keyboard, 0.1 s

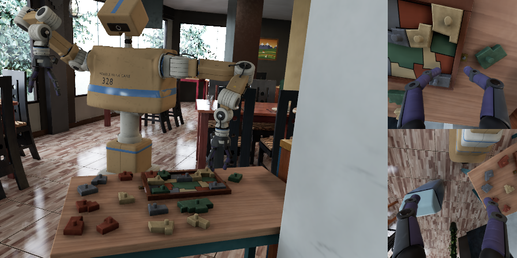R -619 171 1258, 0 100 0, 95 0 -32, 126, tips 0 -74 146, 0 74 147. L 134 464 1233, -2 100 -1, 88 2 47, 45, tips 0 31 146, 0 -31 147. Base. Camera 1261, 1 23 97, 100 -5 0

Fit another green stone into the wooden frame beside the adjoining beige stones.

L> d20 w12 q2
